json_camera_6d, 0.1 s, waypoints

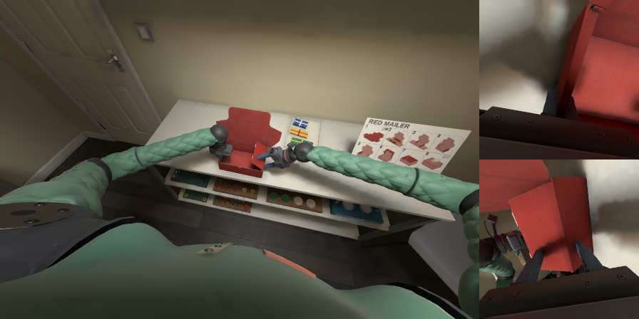R 120 12 816, -75 21 62, 61 58 54, 63. L -96 2 904, 0 58 82, 97 20 -14, 9. Base. Head 12 54. Camera 759, 0 -58 -81
{"right": {"position": [0.120, 0.012, 0.816], "rotation": [0.249, -0.790, 0.561, 0.607, 0.578, 0.545], "gripper": 0.063}, "left": {"position": [-0.096, 0.002, 0.904], "rotation": [0.244, -0.793, 0.559, 0.970, 0.199, -0.141], "gripper": 0.009}, "base": [0.000, 0.000, 0.000], "head": [0.216, 0.946]}

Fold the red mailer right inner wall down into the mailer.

{"right": {"position": [0.115, 0.015, 0.827], "rotation": [0.255, -0.787, 0.561, 0.801, 0.497, 0.334], "gripper": 0.057}, "left": {"position": [-0.096, 0.005, 0.906], "rotation": [0.246, -0.790, 0.561, 0.969, 0.201, -0.142], "gripper": 0.000}, "base": [0.000, 0.000, 0.000], "head": [0.227, 0.928]}
